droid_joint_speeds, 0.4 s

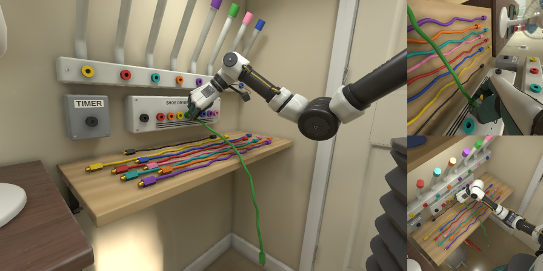R joints 43 30 89 42 -82 -88, 643 -411 896, 59 -42 -69, 34 91 -26, 2, tips 15 35 123, 16 60 125, 7 45 63, -10 43 55, -22 42 50. Torso joints 255. Base. Camera 328 266 979, 37 -91 -20, -92 -38 3

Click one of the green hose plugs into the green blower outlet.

[-0.03, 0.00, 0.04, -0.01, 0.00, 0.02, 1.00, 0.000, 0.000, 0.000, 0.000, 0.000, 0.000, 0.000, 0.000, 0.000, 0.000, 0.000, 0.000, 0.000, 0.000, 0.000, 0.000, 0.000, 0.000, 0.000]
